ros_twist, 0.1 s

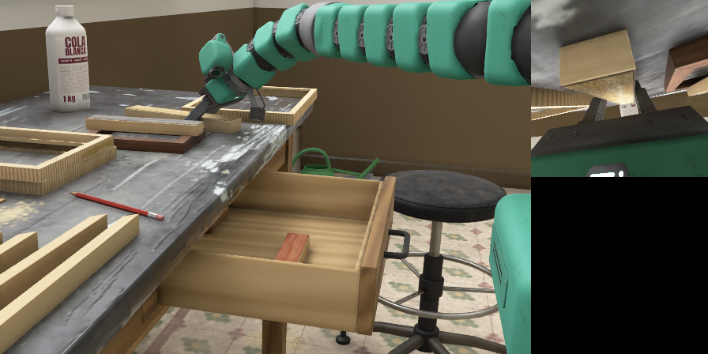R 586 743 163, 16 72 -67, -98 22 0, 45. Camera -686 281 432, 93 23 -28, 24 -97 2

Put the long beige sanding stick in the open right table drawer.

twist: {linear: {x: -0.019, y: -0.019, z: 0.070}, angular: {x: -0.03, y: 0.02, z: -0.10}}
gripper: {position: 0.035}
